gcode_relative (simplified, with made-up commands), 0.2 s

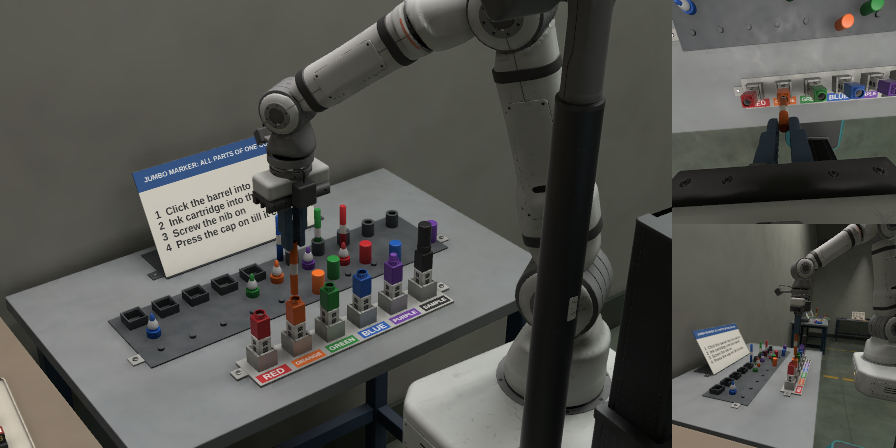R 413 232 209, 0 0 -100, 8 -100 0, 12. Base. Camera -820 907 1036, 74 -45 -49, -52 -85 -1

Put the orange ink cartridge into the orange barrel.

G91 G1 X0.2 Y-1.0 Z-8.7 A0.0 B0.0 C0.0 S9.5
